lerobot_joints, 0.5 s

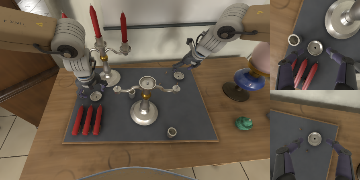R joints 104 26 -121 80 -51 0 -135, 560 -246 75, 37 8 -93, 19 -98 0, 65, tips 0 -41 146, 0 40 147. L joints 105 14 -117 98 -68 -2 -71, 433 182 56, 19 10 -98, 44 -90 0, 65, tips 0 41 146, 0 -40 146. Torso joints 451. Base. Head -1 54. Camera 100 -2 530, 59 -1 -81, -1 -100 0
{"right_j1.pos": 104.5, "right_j2.pos": 26.3, "right_j3.pos": -120.8, "right_j4.pos": 79.9, "right_j5.pos": -50.6, "right_j6.pos": -0.3, "right_j7.pos": -134.9, "right_grip.pos": 51, "right_thumb_x.pos": 0.0, "right_thumb_y.pos": -41.2, "right_thumb_z.pos": 146.2, "right_index_x.pos": 0.0, "right_index_y.pos": 40.3, "right_index_z.pos": 146.7, "left_j1.pos": 105.4, "left_j2.pos": 13.9, "left_j3.pos": -117.5, "left_j4.pos": 98.4, "left_j5.pos": -68.5, "left_j6.pos": -2.3, "left_j7.pos": -70.8, "left_grip.pos": 51, "left_thumb_x.pos": 0.0, "left_thumb_y.pos": 41.0, "left_thumb_z.pos": 145.7, "left_index_x.pos": 0.0, "left_index_y.pos": -40.1, "left_index_z.pos": 146.5, "t1.pos": 450.7, "forward.pos": 0.0, "left.pos": 0.0, "turn_left.pos": 0.0, "pan.pos": -0.7, "tilt.pos": 53.7}

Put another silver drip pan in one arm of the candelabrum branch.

{"right_j1.pos": 104.5, "right_j2.pos": 26.4, "right_j3.pos": -120.8, "right_j4.pos": 80.0, "right_j5.pos": -50.6, "right_j6.pos": -0.3, "right_j7.pos": -134.9, "right_grip.pos": 52, "right_thumb_x.pos": 0.0, "right_thumb_y.pos": -41.1, "right_thumb_z.pos": 146.2, "right_index_x.pos": 0.0, "right_index_y.pos": 40.6, "right_index_z.pos": 146.7, "left_j1.pos": 101.8, "left_j2.pos": 13.6, "left_j3.pos": -118.9, "left_j4.pos": 96.3, "left_j5.pos": -66.1, "left_j6.pos": -5.0, "left_j7.pos": -72.1, "left_grip.pos": 52, "left_thumb_x.pos": 0.0, "left_thumb_y.pos": 41.2, "left_thumb_z.pos": 145.7, "left_index_x.pos": 0.0, "left_index_y.pos": -40.9, "left_index_z.pos": 146.4, "t1.pos": 450.7, "forward.pos": 0.0, "left.pos": 0.0, "turn_left.pos": 0.0, "pan.pos": -0.7, "tilt.pos": 53.7}
